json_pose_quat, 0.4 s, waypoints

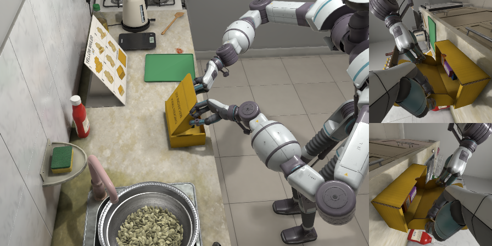R 712 -123 1043, 92 -2 -40, 5 100 6, 0, tips 23 47 152, 30 65 154, 6 67 153. L 702 76 1045, 91 13 -40, -17 98 -6, 0, tips 23 -49 151, 30 -68 153, 6 -69 153. Base. Camera 842 1146 2112, -7 -70 -71, -100 9 1
{"right": {"position": [0.712, -0.123, 1.043], "rotation": [0.549, 0.037, 0.835, 0.015], "gripper": 0.000, "thumb": [0.023, 0.047, 0.152], "index": [0.030, 0.065, 0.154], "middle": [0.006, 0.067, 0.153]}, "left": {"position": [0.702, 0.076, 1.045], "rotation": [0.549, -0.089, 0.831, 0.021], "gripper": 0.000, "thumb": [0.023, -0.049, 0.151], "index": [0.030, -0.068, 0.153], "middle": [0.006, -0.069, 0.153]}, "base": [0.000, 0.000, 0.000]}

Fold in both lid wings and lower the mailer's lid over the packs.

{"right": {"position": [0.698, -0.123, 1.021], "rotation": [0.638, 0.039, 0.769, 0.019], "thumb": [0.024, 0.060, 0.147], "index": [0.029, 0.056, 0.150], "middle": [0.006, 0.065, 0.152]}, "left": {"position": [0.688, 0.074, 1.024], "rotation": [0.636, -0.087, 0.766, 0.018], "thumb": [0.024, -0.062, 0.147], "index": [0.029, -0.060, 0.150], "middle": [0.006, -0.065, 0.152]}}
